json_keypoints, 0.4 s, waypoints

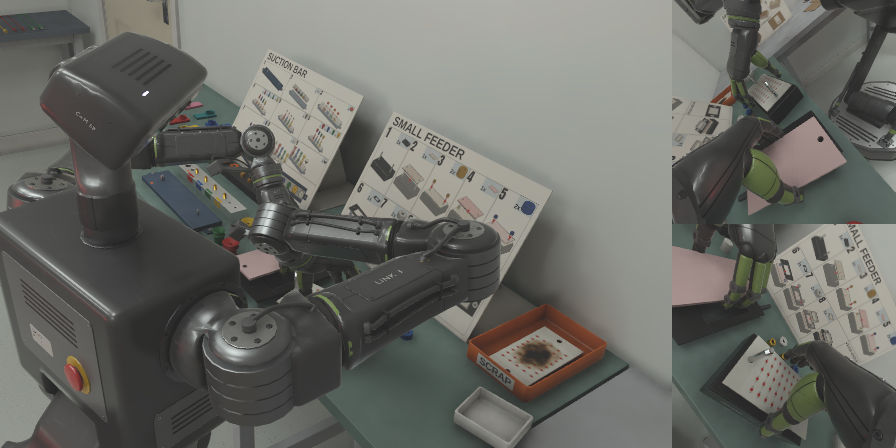R 393 -14 859, 4 -22 -97, 99 11 1, 96, tips 15 -11 123, 21 104 124, 4 104 125, -12 105 122, -28 102 104. L 451 180 844, -5 0 -100, 24 97 -1, 80, tips 14 -1 125, 21 -95 125, 4 -96 126, -12 -96 122, -27 -91 108. Base. Camera -315 -624 1563, 66 56 -50, 67 -74 5
{"right": {"points": [388.4, 12.1, 975.8, 335.0, -20.6, 858.1, 450.3, -8.4, 859.6], "thumb": [15.3, -10.7, 123.5], "index": [21.4, 103.8, 124.4], "middle": [4.1, 103.6, 124.9], "ring": [-12.4, 104.7, 121.5], "little": [-28.0, 101.9, 103.7]}, "left": {"points": [457.9, 179.7, 963.4, 463.4, 228.1, 842.9, 439.5, 131.4, 844.2], "thumb": [14.0, -0.8, 124.9], "index": [21.5, -95.2, 125.4], "middle": [3.5, -95.6, 125.6], "ring": [-12.3, -95.8, 121.7], "little": [-27.2, -90.9, 108.5]}, "base": [0.0, 0.0, 0.000]}

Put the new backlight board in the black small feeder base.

{"right": {"points": [388.5, 11.7, 997.6, 335.2, -21.0, 879.9, 450.5, -8.8, 881.4], "thumb": [15.2, -10.8, 123.8], "index": [21.4, 103.9, 124.3], "middle": [4.2, 103.8, 124.9], "ring": [-12.4, 104.8, 121.5], "little": [-28.4, 102.7, 102.7]}, "left": {"points": [457.9, 179.7, 963.6, 461.6, 220.8, 843.3, 441.4, 138.7, 844.3], "thumb": [13.2, -13.7, 125.8], "index": [21.9, -89.0, 126.3], "middle": [3.2, -91.3, 125.9], "ring": [-12.3, -94.0, 121.9], "little": [-27.1, -90.8, 108.5]}, "base": [0.0, 0.2, 0.000]}
